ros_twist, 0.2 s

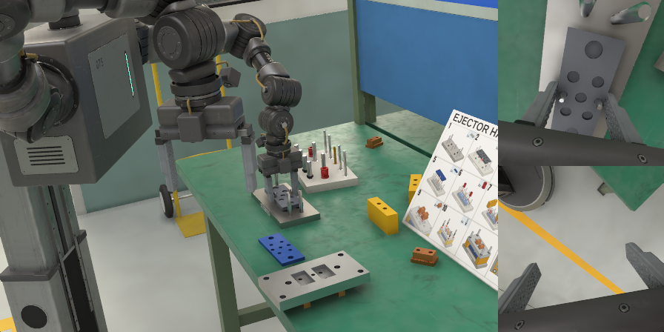R 411 -389 1221, 0 0 -100, 99 -13 0, 110. L 391 372 859, 0 -1 -100, 89 46 -1, 58. Base. Camera 646 -1220 1568, -19 91 -36, 98 16 -11

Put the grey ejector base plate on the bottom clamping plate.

right_twist: {linear: {x: 0.000, y: 0.000, z: 0.000}, angular: {x: 0.00, y: 0.00, z: 0.00}}
right_gripper: {position: 0.110}
left_twist: {linear: {x: -0.004, y: 0.000, z: -0.012}, angular: {x: 0.00, y: 0.00, z: 0.00}}
left_gripper: {position: 0.049}
cmd_vel: {linear: {x: 0.000, y: 0.000}, angular: {z: 0.00}}
